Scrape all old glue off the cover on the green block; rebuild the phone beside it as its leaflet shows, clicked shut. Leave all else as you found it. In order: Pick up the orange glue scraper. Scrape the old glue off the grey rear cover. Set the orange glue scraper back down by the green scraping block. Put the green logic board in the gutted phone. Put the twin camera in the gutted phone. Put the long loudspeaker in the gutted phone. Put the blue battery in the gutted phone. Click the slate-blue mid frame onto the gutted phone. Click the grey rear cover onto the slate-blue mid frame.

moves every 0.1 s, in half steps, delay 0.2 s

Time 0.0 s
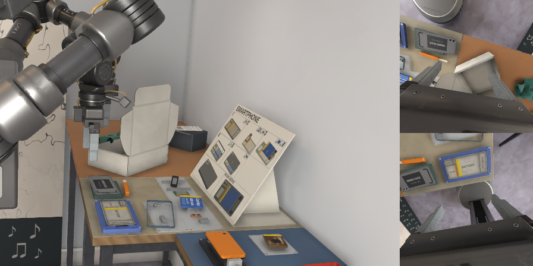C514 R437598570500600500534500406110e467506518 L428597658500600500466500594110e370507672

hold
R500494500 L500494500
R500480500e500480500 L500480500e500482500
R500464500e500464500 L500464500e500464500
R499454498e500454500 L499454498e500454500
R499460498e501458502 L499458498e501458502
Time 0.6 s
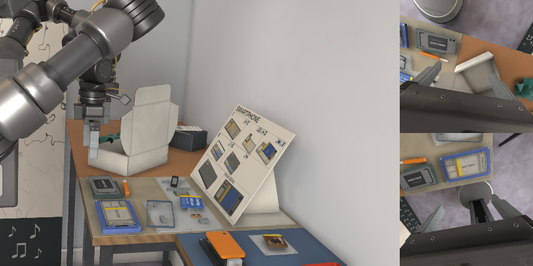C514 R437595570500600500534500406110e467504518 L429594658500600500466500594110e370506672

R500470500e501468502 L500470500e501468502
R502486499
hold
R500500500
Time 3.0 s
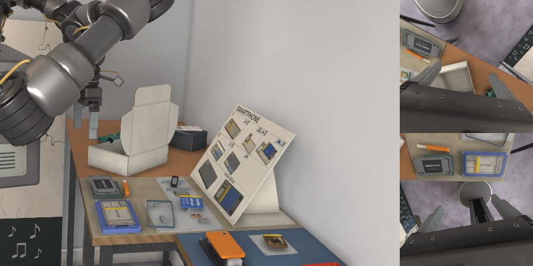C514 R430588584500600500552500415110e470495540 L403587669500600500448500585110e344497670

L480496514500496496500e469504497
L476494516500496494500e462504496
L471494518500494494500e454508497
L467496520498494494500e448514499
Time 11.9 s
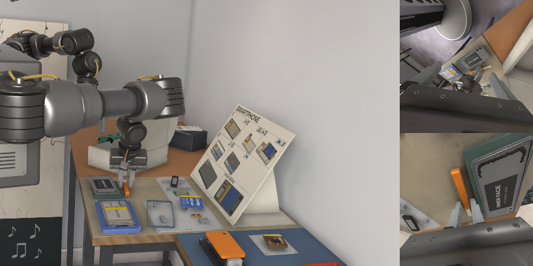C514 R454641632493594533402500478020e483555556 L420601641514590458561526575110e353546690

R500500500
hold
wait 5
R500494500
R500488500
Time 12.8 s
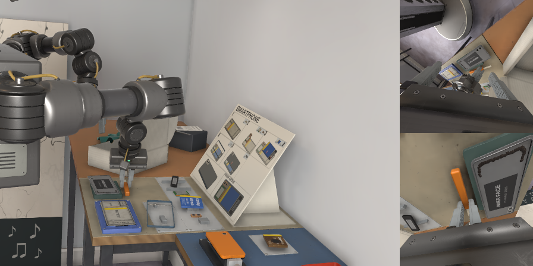C514 R454641632493594533402500478013e483555556 L420601641514590458561526575110e353546690

R500476500
R501468498
R500462497497502500500
R495462494496508499500
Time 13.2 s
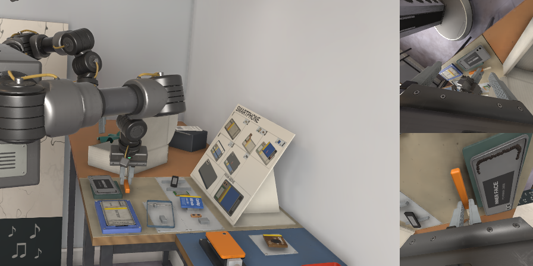C514 R454638632493594534402500478013e483553556 L420601641514590458561526575110e353546690

R487468485488522499500
R477478470480540500500
R466488456470560503500 L500504500503504500500e503490500
R457494444464574505500e440468540 L501510498506506499476e510484497
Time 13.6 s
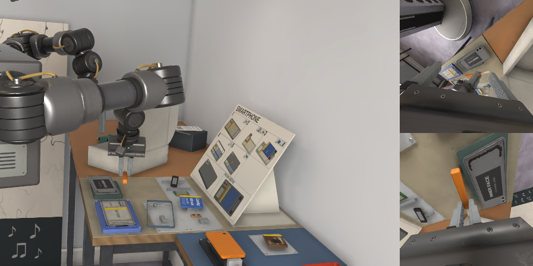C514 R452631630496596529401499489013e482548557 L420601641513590458561526575110e353546690

R450496440460580510500e436460537 L504522495513514500500e525480497
R447494437459582514500e448462528 L505536494523522500500e545480494
R445494438461582521500e473480512 L509548492528530499500e562472492
R445494440465582526500e502494497 L512556491532534497500e571466486
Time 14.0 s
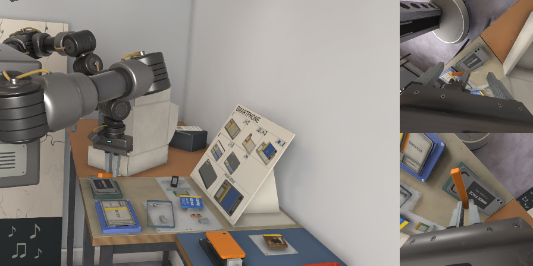C514 R443629619500600505408498540013e472542564 L421604640511592463567521572093e356543690

R444496445470580530500e531514483 L514558491535534497500e575460484
R449494451475572529500 L513558493535534494500e581470476
R458494463483554525500 L513556493533534493500e582480475
R473496477489536517500 L515554494532532491500e581486473
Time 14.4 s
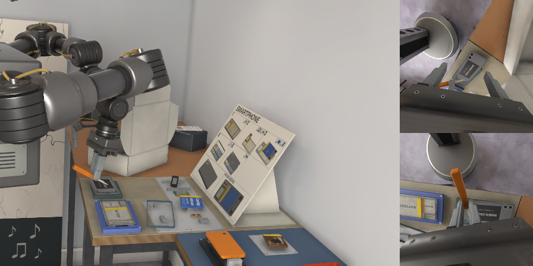C514 R433628609483598488439499579013e471540564 L423614639507598481580506559086e369537687

R486498489496518509500 L516550495526528492500e571496476
L517546498518520493500e553512483
L518540499e538526489
R499500502500500500500 L517532501504504498500
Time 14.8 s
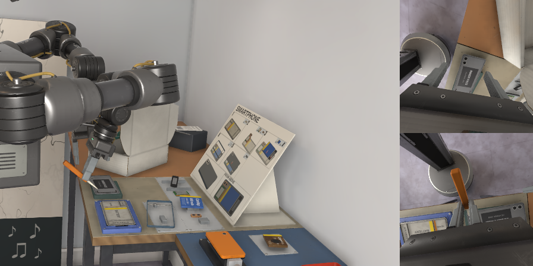C514 R427627603467593487464500593013e479547560 L426626638510600501591491540086e385534682

L513522503
L509514502
L506506499
L501502498
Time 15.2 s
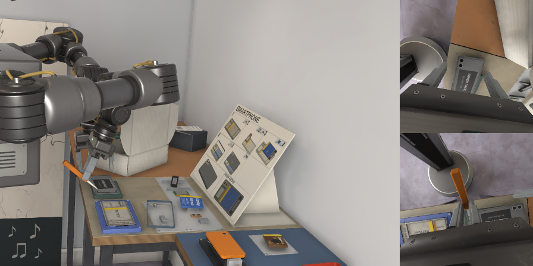C514 R427628604466593487465500594013e479547559 L429633638511599504593488534086e391539681

hold
hold
R498502499 L503506502
R498504499 L508514503
R498506499 L510524503499498502500
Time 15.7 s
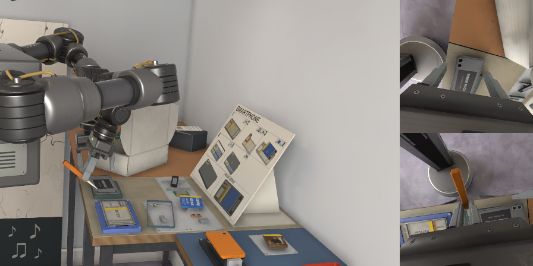C514 R427627604466593487465500594013e479547559 L430633638512599504593488534086e392540681

R498508499 L510528503
R498508499 L508524503
R498506499 L504516501
L503508500
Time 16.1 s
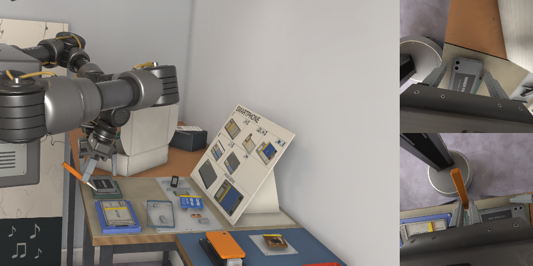C514 R427629603466593487465500594013e479548560 L432638639511599504593489535086e393543681

hold
hold
L498500499500500500483
hold
hold
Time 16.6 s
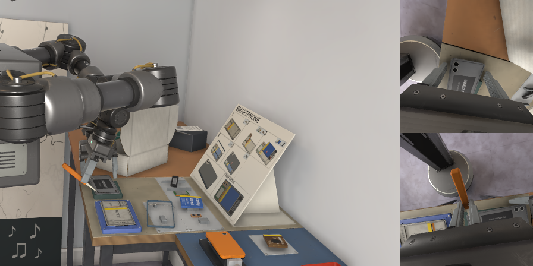C514 R426630603466593487465500594013e479549560 L432640639511599504593488535086e394545681

hold
hold
hold
hold
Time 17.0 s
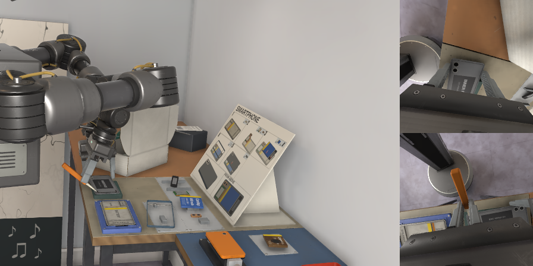C514 R426630603466593487465500594013e479548560 L432640639511599504593488535072e393545681

hold
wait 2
L500502500500500500513
hold
R500500500499500502500
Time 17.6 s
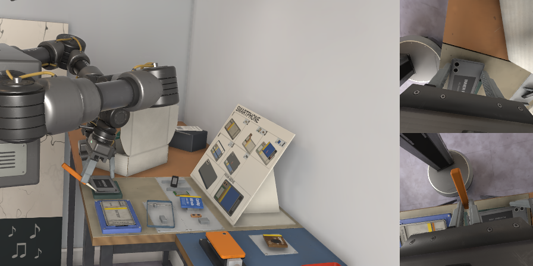C514 R426629603467593487465500594013e479548560 L432640639511599504593488535070e393545681

hold
hold
hold
hold
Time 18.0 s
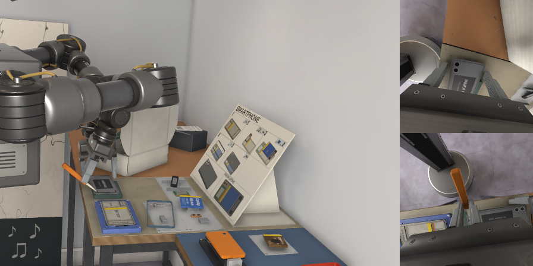C514 R426629603466593487465500594013e479549560 L432640639511599504593488535083e393545681

hold
hold
L501502498499500502500
hold
L500502500499500502500
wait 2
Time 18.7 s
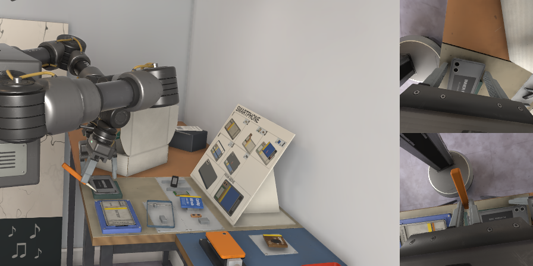C514 R426629603466593487465500594013e479549560 L432640639511599504593489535083e394545681

hold
L500500500500500500485
hold
hold
hold
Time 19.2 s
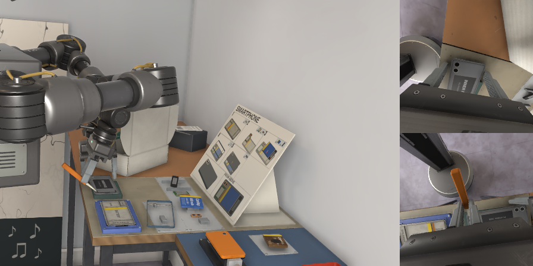C514 R426629603466593487465500594013e479549560 L432640639510599503593489535082e393545681

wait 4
R501506498
R503512500501500498500
R509512502
R516508505
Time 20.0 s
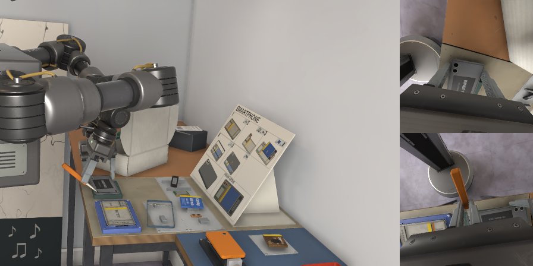C514 R426630603466593487465500594013e479549560 L432641639510599503593489535072e393545681

R528508509
R537508514
R543508516
R545508514
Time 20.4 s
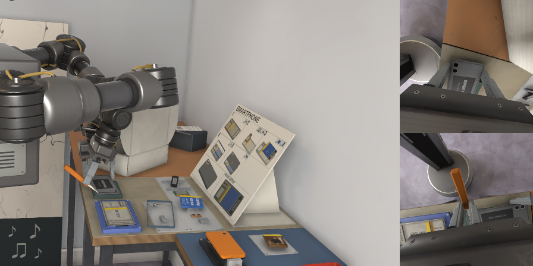C514 R428631604466593487464500593013e479549559 L432640639510599504593489536072e393546681

R545508514
R545508514
R542508514
R539508515
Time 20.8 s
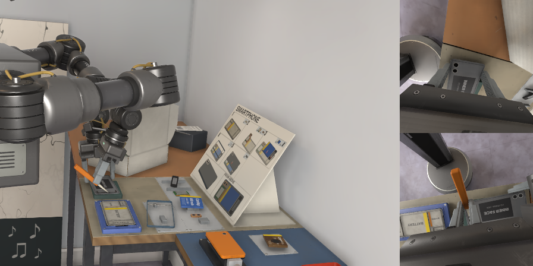C514 R435631607466593487464500593013e479548559 L432640639511599503593489536072e393546681

R528508509
hold
hold
hold
